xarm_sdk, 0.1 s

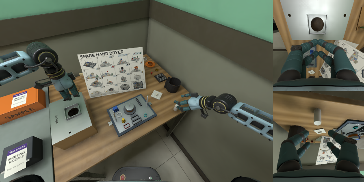R 487 -260 927, 53 42 -74, -62 78 0, 48, tips 18 -32 131, 19 32 131, -19 32 131, -19 -32 131. L 441 310 1042, 0 0 -100, 87 50 0, 0, tips 19 5 130, 19 -8 131, -19 -7 130, -19 7 130. Base. Camera 129 0 1462, 63 0 -77, 1 -100 0
right.set_servo_cartesian([486.8, -260.2, 926.6, -179.8, 42.4, -141.4])
right.set_gripper_position(362)
right.move_thumb(18.3, -31.6, 131.0)
right.move_index(18.6, 32.1, 131.3)
right.move_middle(-18.6, 31.9, 131.1)
right.move_ring(-18.6, -31.8, 131.3)
left.set_servo_cartesian([441.4, 310.4, 1041.9, -179.8, -0.2, 120.1])
left.set_gripper_position(0)
left.move_thumb(18.5, 4.8, 130.3)
left.move_index(18.6, -8.3, 130.6)
left.move_middle(-18.6, -6.5, 130.0)
left.move_ring(-18.6, 6.6, 130.0)
base.move(0.0, 0.0, 0.0)

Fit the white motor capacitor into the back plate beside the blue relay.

right.set_servo_cartesian([497.1, -252.5, 911.1, -179.7, 17.5, -137.8])
right.set_gripper_position(366)
right.move_thumb(18.3, -31.8, 131.0)
right.move_index(18.6, 32.5, 131.4)
right.move_middle(-18.6, 32.5, 131.2)
right.move_ring(-18.6, -32.4, 131.5)
left.set_servo_cartesian([441.8, 310.3, 1041.7, -179.7, -0.2, 120.1])
left.move_thumb(18.5, 3.3, 129.0)
left.move_index(18.6, -5.1, 129.4)
left.move_middle(-18.6, -3.3, 129.0)
left.move_ring(-18.6, 3.3, 128.9)
base.move(-0.1, 0.1, 0.0)
